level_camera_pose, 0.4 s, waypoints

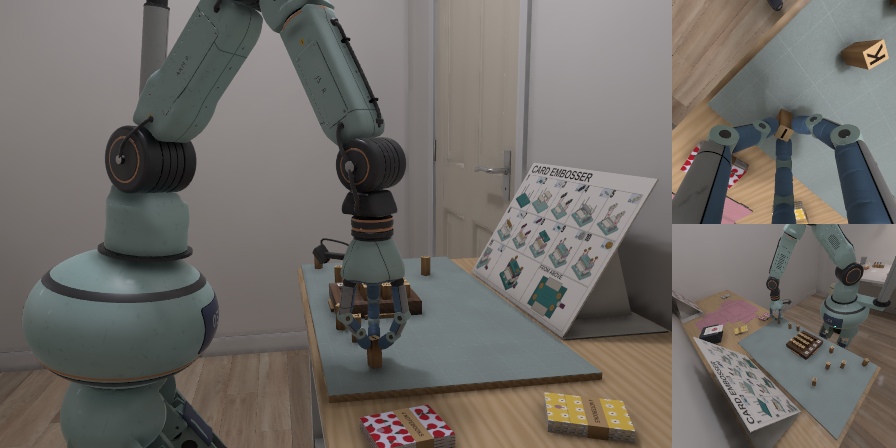R 47 304 740, 0 100 0, 89 0 45, 15, tips 0 -15 147, 15 9 146, -13 7 146. Base. Camera 364, -1 18 98, 100 3 0
R512576435500600500589500545015t500500500i500500500m500500500 B500500500

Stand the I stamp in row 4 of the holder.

R511564442500600500583500555000t500504498i495497498m505498498
